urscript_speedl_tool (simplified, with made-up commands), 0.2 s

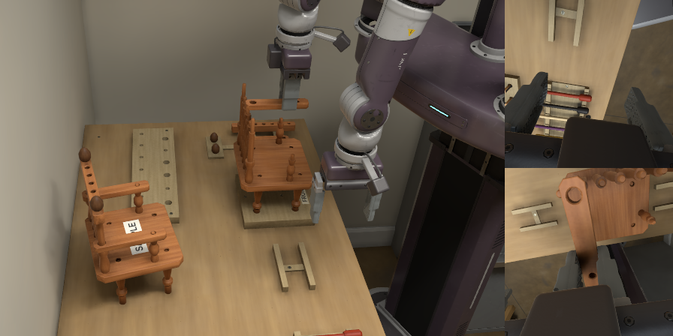R 106 615 1021, 0 100 2, -14 -2 99, 21. L 204 722 817, -1 100 0, 99 1 13, 90. Base. Camera 925, 4 61 79, 100 -6 0

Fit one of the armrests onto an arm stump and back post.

right: speedl(in_tool([-0.001, -0.045, 0.040, 0.00, 0.00, 0.00]), a=5)
right: rq_move(255)
left: speedl(in_tool([0.000, 0.000, 0.000, 0.00, 0.00, 0.00]), a=5)
left: rq_move(11)
set_base([0.000, 0.000, 0.00])
